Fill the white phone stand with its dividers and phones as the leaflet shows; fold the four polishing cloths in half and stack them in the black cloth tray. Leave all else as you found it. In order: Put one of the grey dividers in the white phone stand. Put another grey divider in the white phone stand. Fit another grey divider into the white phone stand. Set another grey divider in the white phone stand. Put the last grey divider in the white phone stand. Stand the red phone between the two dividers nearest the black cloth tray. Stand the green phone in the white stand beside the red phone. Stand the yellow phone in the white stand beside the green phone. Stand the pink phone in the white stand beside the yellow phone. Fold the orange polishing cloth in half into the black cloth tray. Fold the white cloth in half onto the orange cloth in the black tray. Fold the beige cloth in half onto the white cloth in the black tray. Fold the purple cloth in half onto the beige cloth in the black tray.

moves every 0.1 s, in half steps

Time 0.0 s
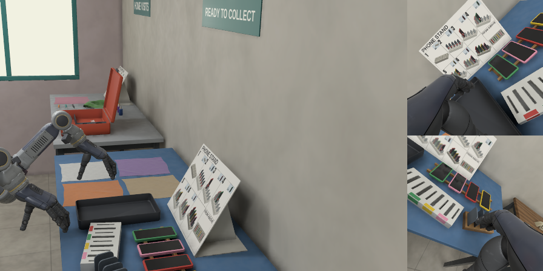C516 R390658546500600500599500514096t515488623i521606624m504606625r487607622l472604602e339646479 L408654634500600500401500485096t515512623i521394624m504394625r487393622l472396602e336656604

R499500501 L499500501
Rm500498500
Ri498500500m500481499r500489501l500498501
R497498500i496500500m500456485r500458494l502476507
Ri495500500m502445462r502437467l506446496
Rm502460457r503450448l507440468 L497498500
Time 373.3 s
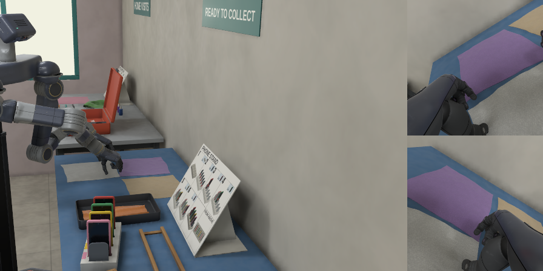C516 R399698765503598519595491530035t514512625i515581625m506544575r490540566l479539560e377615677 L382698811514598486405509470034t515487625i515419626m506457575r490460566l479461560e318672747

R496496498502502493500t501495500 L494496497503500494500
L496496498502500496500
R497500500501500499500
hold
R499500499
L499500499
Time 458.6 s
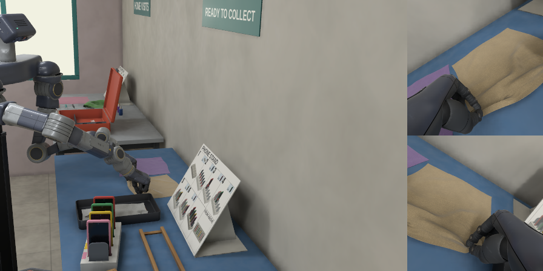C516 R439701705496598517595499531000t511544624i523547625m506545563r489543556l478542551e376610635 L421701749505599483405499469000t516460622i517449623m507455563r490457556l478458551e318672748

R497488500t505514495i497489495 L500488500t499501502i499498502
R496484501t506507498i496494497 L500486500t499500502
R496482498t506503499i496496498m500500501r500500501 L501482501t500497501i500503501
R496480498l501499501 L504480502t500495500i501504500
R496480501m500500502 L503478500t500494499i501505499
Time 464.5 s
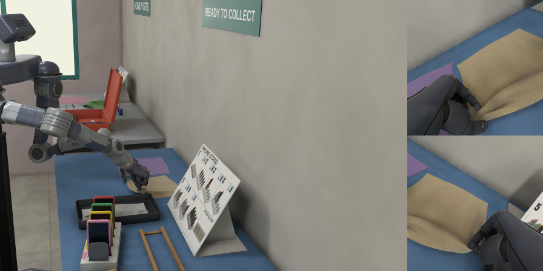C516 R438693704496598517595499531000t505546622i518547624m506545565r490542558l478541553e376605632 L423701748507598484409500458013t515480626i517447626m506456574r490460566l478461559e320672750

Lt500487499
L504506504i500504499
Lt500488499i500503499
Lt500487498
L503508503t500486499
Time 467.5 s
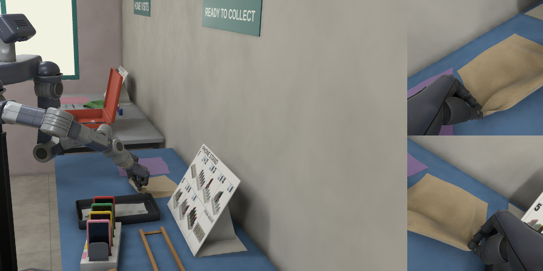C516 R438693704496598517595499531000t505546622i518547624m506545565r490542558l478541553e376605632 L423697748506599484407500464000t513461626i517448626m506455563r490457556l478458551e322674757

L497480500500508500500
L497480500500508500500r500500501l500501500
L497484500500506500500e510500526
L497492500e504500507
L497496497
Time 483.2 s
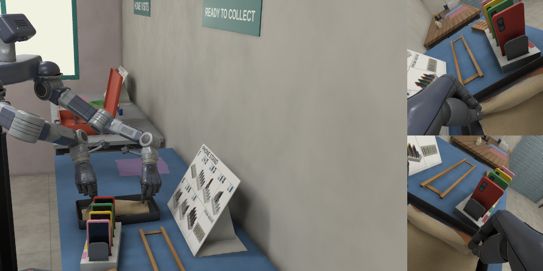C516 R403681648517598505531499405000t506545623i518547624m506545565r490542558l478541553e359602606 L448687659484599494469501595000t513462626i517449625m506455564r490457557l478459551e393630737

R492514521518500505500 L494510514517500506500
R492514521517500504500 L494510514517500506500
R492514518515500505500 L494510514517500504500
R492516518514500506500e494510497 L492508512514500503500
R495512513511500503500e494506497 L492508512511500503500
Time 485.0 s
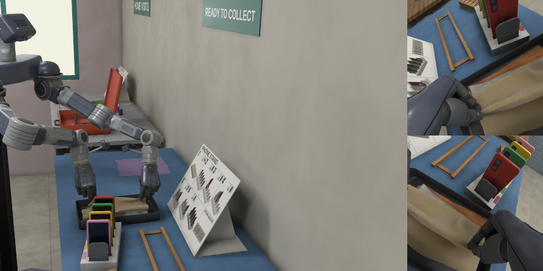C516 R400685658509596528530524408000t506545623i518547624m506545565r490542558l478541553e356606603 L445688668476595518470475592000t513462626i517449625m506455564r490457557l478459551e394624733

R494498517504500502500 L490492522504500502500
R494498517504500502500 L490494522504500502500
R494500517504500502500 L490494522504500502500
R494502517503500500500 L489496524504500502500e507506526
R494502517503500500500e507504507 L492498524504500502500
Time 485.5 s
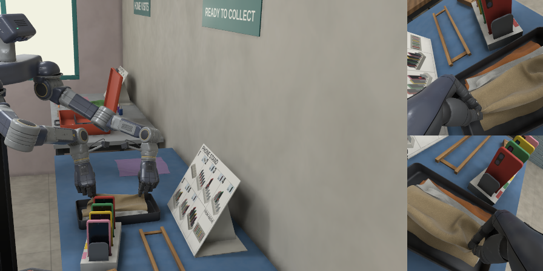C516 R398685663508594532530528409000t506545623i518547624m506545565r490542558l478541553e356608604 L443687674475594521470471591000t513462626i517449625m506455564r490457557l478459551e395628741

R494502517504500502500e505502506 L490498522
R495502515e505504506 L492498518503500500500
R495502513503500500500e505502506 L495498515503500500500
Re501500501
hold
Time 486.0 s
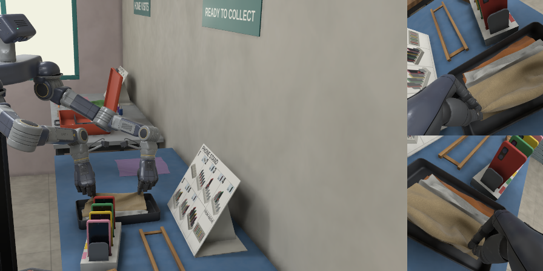C516 R397686666507594534530531410000t506545623i518547624m506545565r490542558l478541553e358608605 L442686678474594524470469590000t513462626i517449625m506455564r490457557l478459551e395629745

hold
hold
L497498503
R499500501 L497500503
R497506503 L498506504501500501500
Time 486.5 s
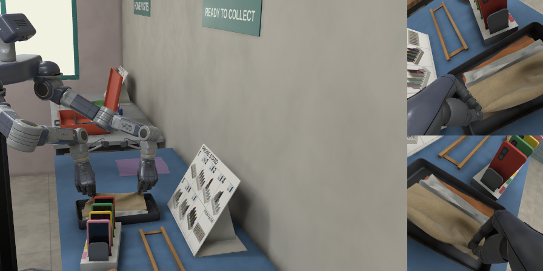C516 R397686666507594534530531410000t506545623i518547624m506545565r490542558l478541553e357608605 L442687678474594524470469590000t513462626i517449625m506455564r490457557l478459551e395629745

R497512506 L497510506
R498514504503500500500 L496512504
R497514503 L497514503501500499500
R497514500 L499512501
R499514499 L497512500
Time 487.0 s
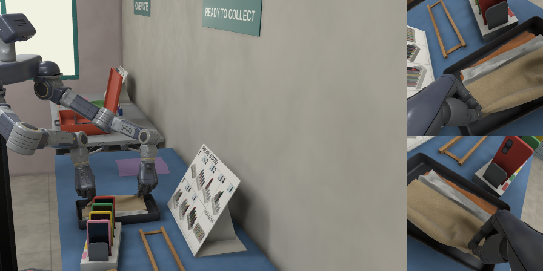C516 R397690667507593536530532410000t506545623i518547624m506545565r490542558l478541553e357611605 L442690679474593525470468590000t513462626i517449625m506455564r490457557l478459551e395630745

R500512497 L500512497
R502510493 L500512494
R502510490 L500508492
R502510490 L500508492
R502510490 L502508490
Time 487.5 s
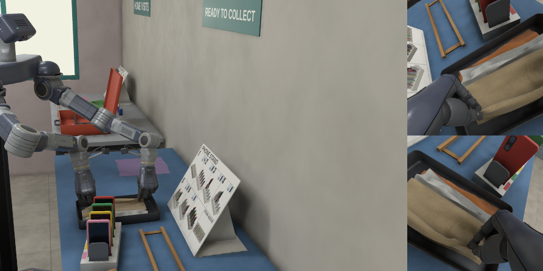C516 R398693664507593536530532410000t506545623i518547624m506545565r490542558l478541553e356613604 L442693677474593525470468590000t513462626i517449625m506455564r490457557l478459551e394629741

R502510490 L502508490
R502508490 L502506490
R502508490497500500500 L502506490499500499500
R500508492 L502506490
R500506494e501494499 L500506494497500500500
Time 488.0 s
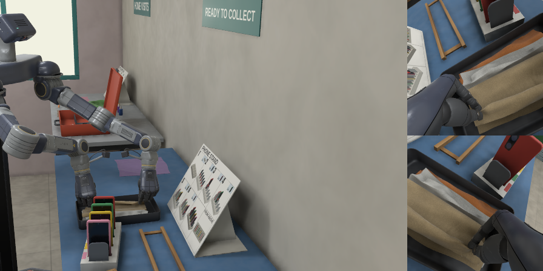C516 R399696661507594535530531410000t506545623i518547624m506545565r490542558l478541553e355614604 L443695674474594524470469590000t513462626i517449625m506455564r490457557l478459551e393627735

hold
L499500501
R499498501
hold
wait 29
R499492501499500499500 L499494501
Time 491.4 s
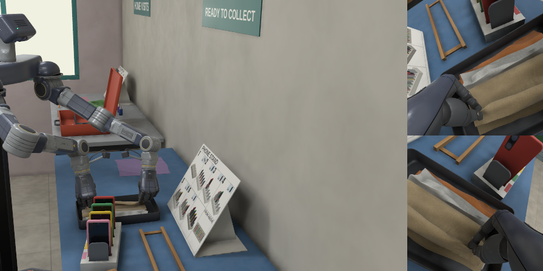C516 R399696661507594535530531410000t506545623i518547624m506545565r490542558l478541553e355613604 L443696673474594523470469590000t513462626i517449625m506455564r490457557l478459551e393627734

R499484501496500498500 L499486501497500500500
R497478503494500497500 L499480501494500497500
R498472504493500498500 L497478503494500497500
R500468503493500498500 L497474500493500498500
R500468500492500497500 L499474499490500498500
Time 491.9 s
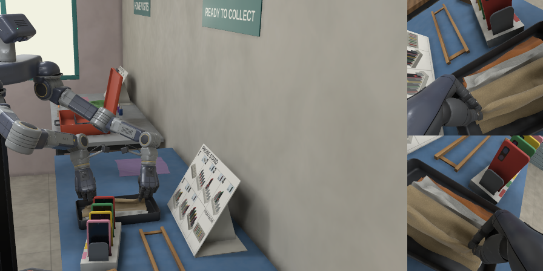C516 R399690661509595530530526408000t506545623i518547624m506545565r490542558l478541553e357610604 L444691673476595519470474592000t513462626i517449625m506455564r490457557l478459551e394629740

R500470494489500497500 L500476494489500497500
R500472492489500497500e511474506 L502478490489500497500
R502474487489500497500 L502480485489500497500
R504476483487500495500 L504482483487500495500
R507478480487500495500 L505484482487500495500
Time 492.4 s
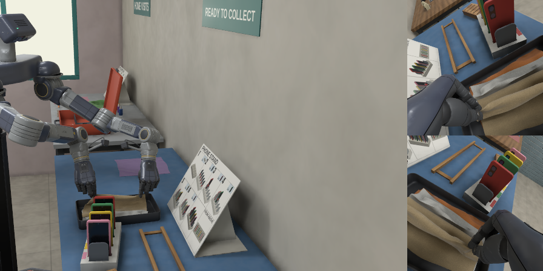C516 R400682658512597519531515406000t506545623i518547624m506545565r490542558l478541553e359604606 L445685669479597509469485594000t512462626i517449625m506455564r490457557l478459551e394631744

R505482479486500497500 L505488482486500497500
R507484478486500497500 L505490479485500495500
R507486478485500495500 L505492479486500494500
R505488476486500494500 L504492478485500495500
R507490475486500494500 L504494478485500495500
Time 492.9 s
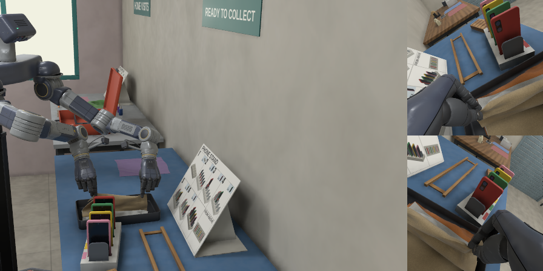C516 R402678651516598507532501405000t506545623i518547624m506545565r490542558l478541553e360600606 L447683663483598495469499595000t512462626i517449625m506455564r490457557l478459551e393632743

R507494472485502495500e508488506 L507496478485500495500i502511496
R508496473485502495500e508488506 L505498476485500495500
R507498475485500495500e506490503 L505502476485500495500
R507500475485500495500 L505502476487500495500
R507502475486500497500 L505506479487500495500
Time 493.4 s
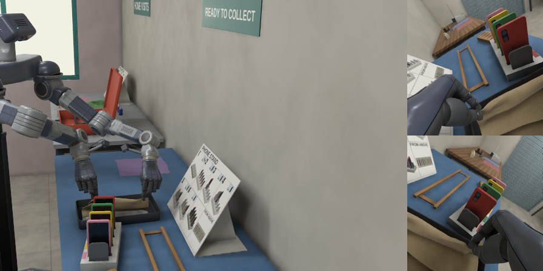C516 R405677642521598492531486406000t506545623i518547624m506545565r490542558l478541553e361598608 L449683655488598482469513594000t513462626i517449626m506455564r490457557l478459551e392633740

R507506475489500497500 L505508479487500495500
R505510479492500497500 L504516483492500497500
R502512487494500497500 L502516487494500497500
R496506504503500500500 L497508503503500500500
R492498521511500503500 L494500517511500503500
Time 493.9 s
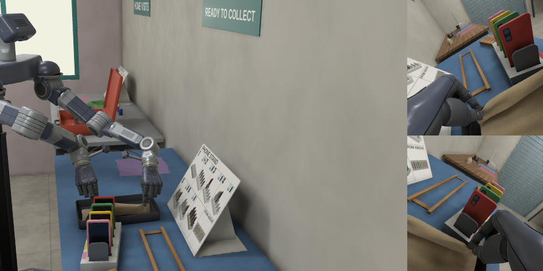C516 R406680638523597488531481407000t506544623i518547624m506545565r490542558l478541553e361599608 L450686652490597477470519593000t513462626i517449626m506455564r490457557l478459551e391633736

R490494528515500505500e497496497 L492496524513500505500
R489496529515500505500 L490500525515500505500
R489498529515500505500 L492502524518500505500
R490502528517500506500 L492504521518500505500
R490502528520500507500 L491506519518500505500
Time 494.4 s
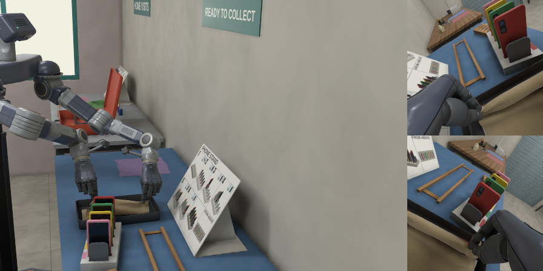C516 R404679646518598502531496405000t506545623i518547624m506545565r490542558l478541553e360599606 L449687658485599492469503595000t513462626i517449626m506455564r490457557l478459551e392630737

R490504528520500507500 L492506518517500506500
R489506526518500505500 L492508518517500506500
R489508526518500505500 L492510518518500505500
R490510525515500505500e495506494 L494510517518500505500
R492510524514500503500 L494510514515500505500
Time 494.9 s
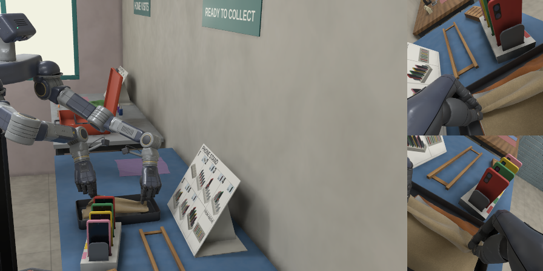C516 R401681654512597519531514406000t506545623i518547624m506545565r490542558l478541553e357602604 L447690663479597508469486594000t513462626i517449626m506455564r490457557l478459551e393625732

R493508520511500503500 L494508511511500503500
R494506514508500503500 L495504510507500502500
L495502507504500502500
hold
R499500501
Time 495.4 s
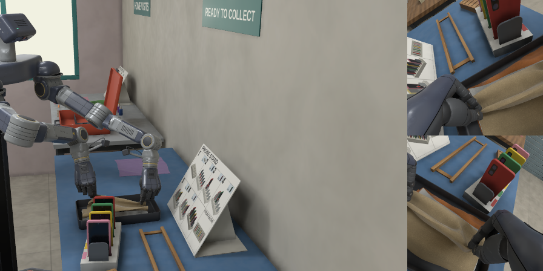C516 R400683657510596525530521407000t506545623i518547624m506545565r490542558l478541553e357604603 L446691665477596514470479593000t513462626i517449626m506455564r490457557l478459551e392621727

hold
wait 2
L497498503
L497498506
hold
L497500503
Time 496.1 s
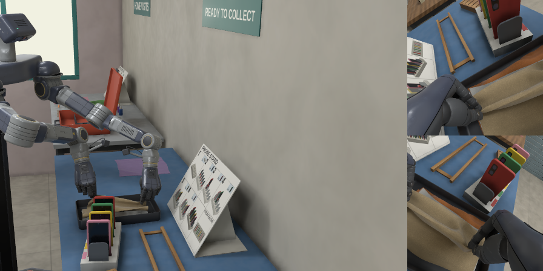C516 R400683657510596525530521407000t506545623i518547624m506545565r490542558l478541553e357604603 L446691666477596514470479593000t513462626i517449626m506455564r490457557l478459551e392622729

hold
hold
R497502506501500501500 L497498506
R495508510 L494500511503500500500
R495510513503500500500 L492502515
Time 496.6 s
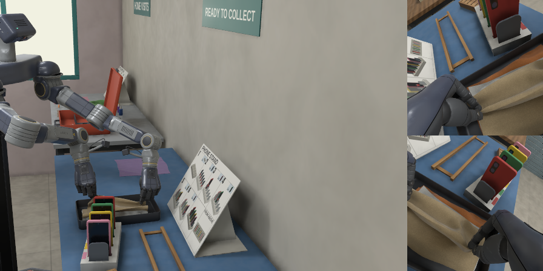C516 R400684658509596526530522407000t506545623i518547624m506545565r490542558l478541553e357605604 L446692666477596516470478593000t513462626i517449626m506455564r490457557l478459551e392623730

R495510513 L494502514503500500500
R494512511503500500500 L494502514
R495512510 L494502514503500500500
R497512508503500500500 L495504513
R495514510 L495504507501500501500
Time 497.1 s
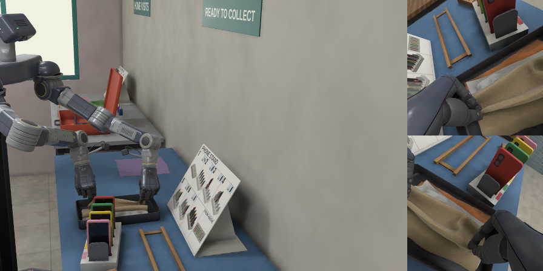C516 R399688661509595528530524408000t506545623i518547624m506545565r490542558l478541553e357608605 L445693670477596517470476592000t513462626i517449626m506455564r490457557l478459551e393627735

R497514508501500501500 L495504507503500503500
R497514508501500501500 L497504506
R497516506503500500500e503504503 L497504506
R497516506 L496504504501500499500
R497514503 L496504504
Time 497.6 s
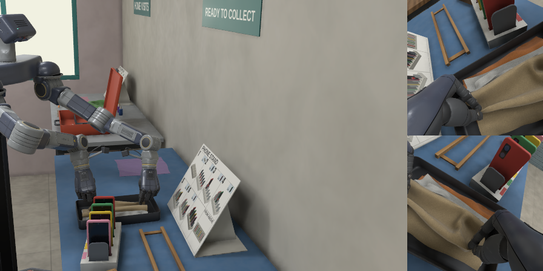C516 R398692663509595530530526408000t506545623i518547624m506545565r490542558l478541553e358610606 L444694671476595519470474592000t513462626i517449626m506455564r490457557l478459551e393627734

R497514503 L497504503
R497514503 L498504504
R497512503 L497504503
R499508501
hold
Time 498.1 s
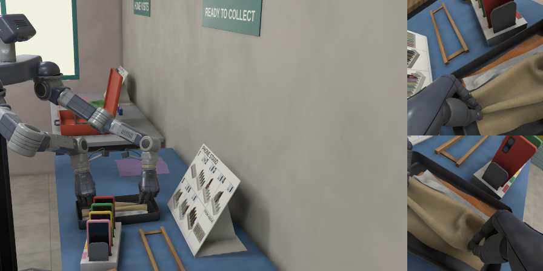C516 R398695663509595530530526408000t506545623i518547624m506545565r490542558l478541553e358613606 L444695671476595519470474592000t513462626i517449626m506455564r490457557l478459551e393628735

hold
R499498501
Lt503485496
R498498504t509499500i499502500m500499502r500500502l501500501 L497498503t503491497i501504498m500501502r500501502l501500501
Rt509488502i498513502m500499506r500499504l500500502 L497498506t503504499i499491500m500501506r500502506l501502506
R497498506497500500500t509481502i497523502m500499508r500498507l501498504 L495498507497500500500t503513499i498481501m500500506r500501504l501502507e505504517
R495498507494500500500t510480502i497524502m500500506l500499503 L495496507494500500500t502516499i498482500m500501504r500501506
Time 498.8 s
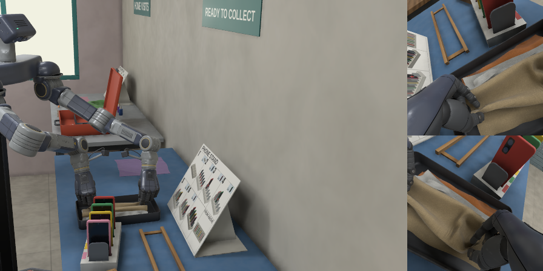C516 R398695664509595528530525408007t514531625i516563626m506544572r490541563l478540556e359613607 L444695672476595518470475592008t515468625i516436626m506456570r490459562l479461557e393629737

R495498507493500498500m500500503r500498503 L495496507493500498500t500511499i499489500m500500502r500501505l500500503
R495496507493500495500t501496500i500504500m500500502r500500502l500500502 L495498507493500498500i500497499m500500502r500501503
R495496507494500497500m500500501 L495496507494500497500m500500502r500500501l500500501
R496496504493500498500t499500500i500499500 L493496507494500497500i500501500m500500502
R497496506493500498500l501500501 L494494508493500498500m500500502
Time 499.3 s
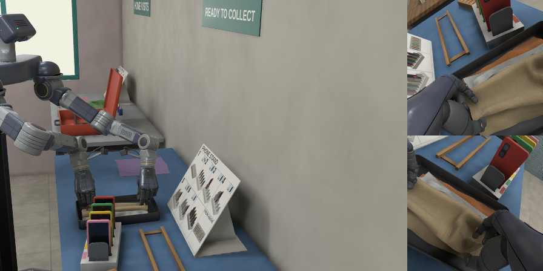C516 R397694665511597522531518407018t515524625i515570626m506544574r490540566l478540558e362613610 L443694673478597512469482593018t515476624i515430625m506456573r490460566l479461559e393633744

R497494506493500498500 L495492507493500498500
R497490503493500498500 L496488504493500498500
R497486503494500497500l500499501 L496486504493500498500m500500501
R497480500494500497500 L496482504493500498500
R499476496493500498500l500500501e507484505 L497478500493500498500
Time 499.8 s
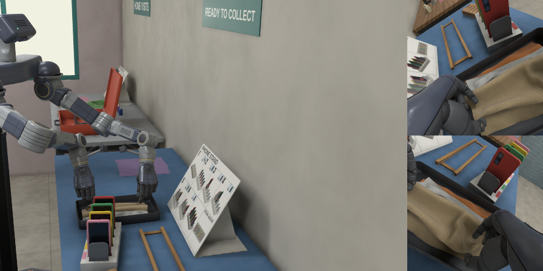C516 R397691665513598517531512406018t515524624i515570626m506544574r490540566l478539559e364612613 L443691674480598506469488594018t515476624i516431626m506456574r490460566l479461559e392637750

R502476487493500498500e504476499 L499474496493500498500
R502474482493500498500 L500472494493500498500
R504474478493500498500 L500472492494500497500
R505474476494500497500 L501472489494500497500
R505478476494500497500 L501476489493500498500
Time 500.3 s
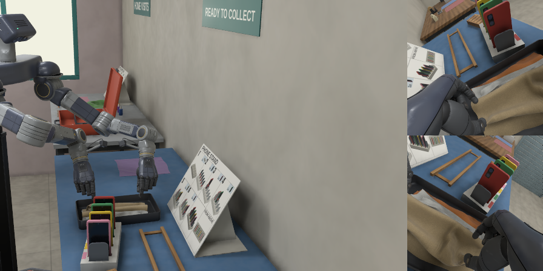C516 R399684659515598511531505405018t515524624i515570626m506544574r490540566l478539560e363606611 L443683671482598500469495595018t515476624i516431626m506456574r490460566l479461559e393637752

R504482480493500498500 L499480490493500498500
R502488490 L500488494
hold
L497498500
hold
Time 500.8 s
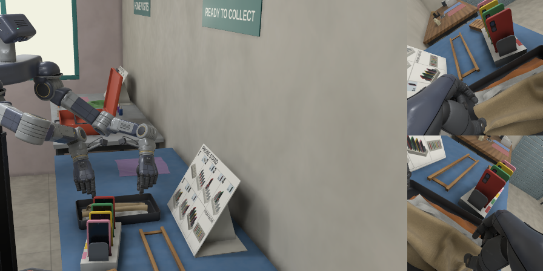C516 R399682657515598508531503405018t515524624i515570626m506544574r490540566l478539560e363604610 L443681670483598497469497595018t515476624i516431626m506456574r490460566l479461559e393636752

Rt500501500i500498500 Li500501500
R497504497499500499500t500505499i500494499m500500499r500500499l500500499 L499504499t500495499i500506499m500500499
R495510491t500502500i500498500m499500500r501500500l501500500 L499510493499500499500t500498500i499502500m500501500
R494512487m500500501r500499500 L501514489t500495499i500505499m500500499
R495514486497500500500i500501500m500500501r500500501e497500497 L501514486497500500500t500501500i500499500m500500501
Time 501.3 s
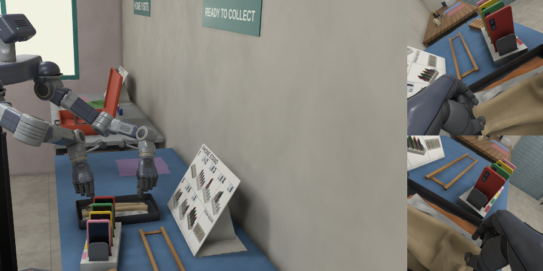C516 R399684654516598507531502405014t515526624i515568626m506543574r490540566l479539560e362605609 L444684668483599497469498595011t515472624i515435625m506457573r490460566l479461559e393637750

R496516484e499496499 L501514486
R496514484e493500493 L501516486499500499500t500502501
R495516486499500499500 L501516486
R494518487r500500499 L501516489497500500500
R496518493 L499518493
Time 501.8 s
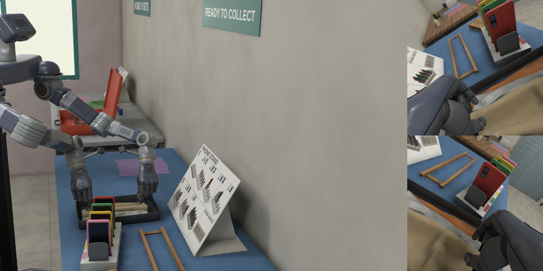C516 R398689650517598506531500405014t515526624i515567625m506543575r490540566l479539560e361606607 L445689664483598495469500595014t515474625i516433625m506457575r490460566l479461559e392636746

R497520500e496526501 L499520499
R499522501e492532497 L499520501
R499520501e492528497 L499518501
R499514501e496520501 L499514501
R499510501 L499510501
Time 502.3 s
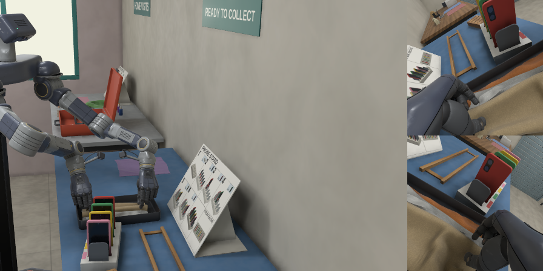C516 R398694650516598506531500405014t515526624i515567625m506543575r490540566l479539560e359612607 L445694664483598495469500595014t515474625i516433625m506457575r490460566l479461559e391637744

hold
hold
hold
R499502501 L497500503
Rt500504500i500496500 L497502503t500495500i500503500
Rt500505500i500495500 L499502501t500494500i500504500
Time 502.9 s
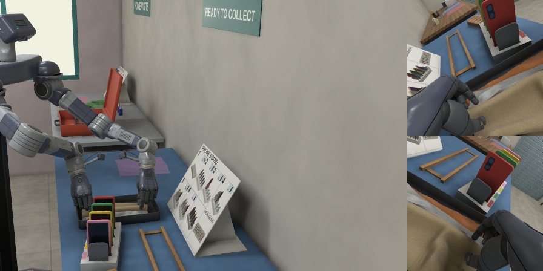C516 R398695650516598506531500405011t515528624i515566625m506543575r490540566l479539560e359613607 L445694664483598495469500595011t515472625i516435625m506457575r490460566l479461559e391637744

Rt500505500i500495500 Lt500494500i500504500
R497500500t500505500i500495500 Lt500495500i500504500
Rt500504500i500495500 Lt500495500i500504500
Rt500504500i501495500 Lt500495500i500504500
Rt500505500i501495500 Lt500495500i500505500
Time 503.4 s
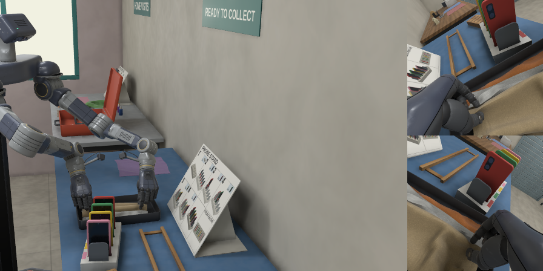C516 R398695650516598506531500405001t515535624i516558626m506543575r490540566l479539560e359613607 L445694664483598495469500595000t515464625i516441625m506457575r490460566l479461559e391637743

Rt500505500i501495500 Lt500495500i501505500
Rt500505500i500495500 Lt500495500i501505500
Rt500505500i501494500 Lt500495500i501505500
Rt500505500i501494499 Lt499494500i500505500
Rt500507499i501493498 Lt500493499i501506499
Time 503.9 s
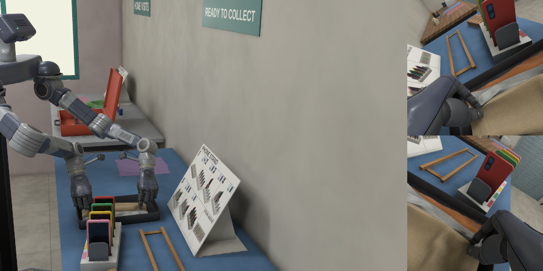C516 R398695650516598506531500405000t515539626i517553626m506544575r490540566l479539560e359613607 L445694664483598495469500595000t515460626i516445627m506457575r490460566l479461559e391637743

Rt500507499i500497499 Li501508498
Rt500508497i501492497m500500499l500500499 Lt500492498
Rt501512495i502486495m500500497r500500497l500500498 Lt501487496i502513496m500500498r500500499l500500499
Rt501515494i503482494l500500497 Lt501482494i503517494m500500497r500500497l501500497
Rm500500497r500500497 Lt501480493i503518493m500500497
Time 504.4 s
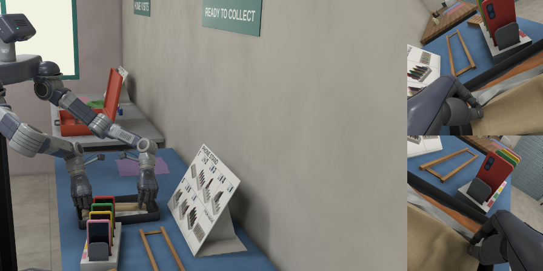C516 R398695650516598506531500405000t515539625i516553626m506544572r490540563l479539557e359613607 L445694664483598495469500595000t516459626i517446626m506457572r490460564l479461557e391637743

Rm500500497r500500497l501500497 Lm500500497r500500497l501499497
Rm500500497r500500497 Lm500500497r500500497
Rt501517494m500500497r500500497l501501498 Lm500500497l500500498
Rm500500497r500500497l500500498 Lm500500497r500500497l500500498
Rm500500497l500500498 Lm500500497l500500498
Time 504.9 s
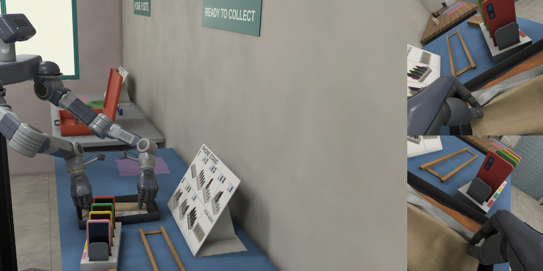C516 R398695650516598506531500405000t515539625i517553626m506544567r490540560l479540554e359613607 L445694664483598495469500595000t515458626i516445626m506456568r490460560l479460554e391637743

Rm500500497r500501498l500500498 Lm500500497r500499497l500499498
R499498501m500500497r500501498l500501498 Lm500500497l500499498
R499492501m500501498 L497494503m500500497
R497484503m500501498r499501499l500501499 L497488506m500499498r499499499l500499499
R496476504l500501499 L497480511r499499499l500499499
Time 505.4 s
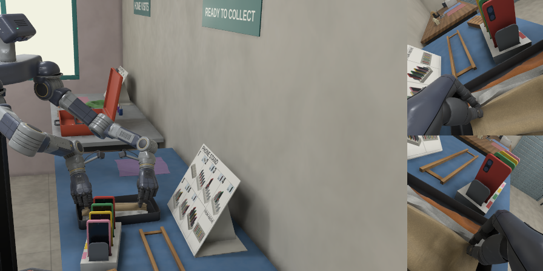C516 R398693651516598506531501405000t515539625i517553626m506545563r490541557l478541551e359612607 L444693664483598495469500595000t515458626i516445626m506456563r490459557l478459552e391637744

R495474507r499501499 L497476514m500499499
R497472508r500502499 L497472514r500499499
R495472510e506486503 L495472515
R494472511e508484506 L495472515r500499499
R492472512 L495472515
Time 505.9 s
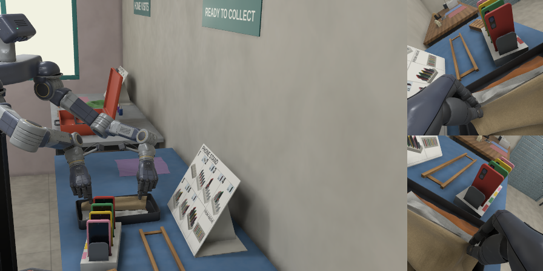C516 R397685653516598506531500405000t515539625i517553626m506545563r490543556l478541551e360609607 L444686668483598495469500595000t515458626i516445626m506455563r490457556l478458551e392638750

R494472511 L494472517e507496523
R494474514 L495472518
R492474515 L495474518
R494474517 L495474518
R492474515 L493474520
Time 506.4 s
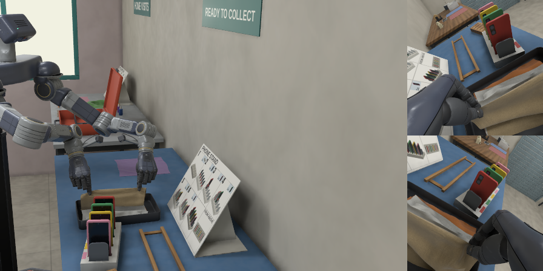C516 R395678657517598506531500405000t515539625i517553626m506545563r490543556l478541551e361607608 L442678673483598495469500595000t515458626i516446626m506455563r490457556l478458551e393638756

R492474515 L492474518
R492474515e509488510 L492474518
R492474515e511484512 L494474517
R494474517e509490510 L495472518
R494474517 L494472517
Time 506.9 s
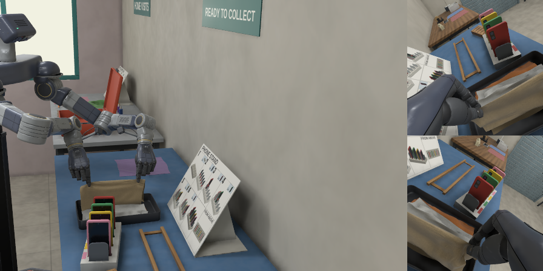C516 R394671661517598506531500405000t515539625i517553626m506545563r490543556l478541551e363604611 L441671677483598495469500595000t515458626i516446626m506455563r490457556l478458551e393638761

R492474515 L495472515
R494472514 L495472515
R494472511e508478509 L495472513
R494474508e508468509 L497472508
R495478507e507474505 L497476506
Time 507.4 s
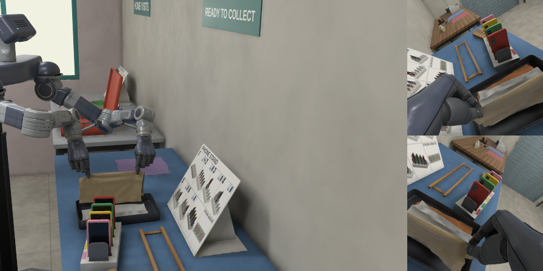C516 R393664664517598506531500405000t515539625i517553626m506545563r490543556l478541551e366600613 L440664680483598495469500595000t515458626i516446626m506455563r490457556l478458551e394637763

R497484503e503476506 L497484503
R497492500 L499492501
hold
hold
hold
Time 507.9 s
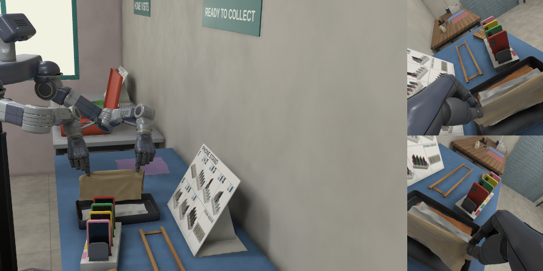C516 R393662664516598506531500405000t515539625i517553626m506545563r490543556l478541551e366597613 L440662680483598495469500595000t515458626i516446626m506455563r490457556l478458551e394635764

hold
hold
hold
hold
hold
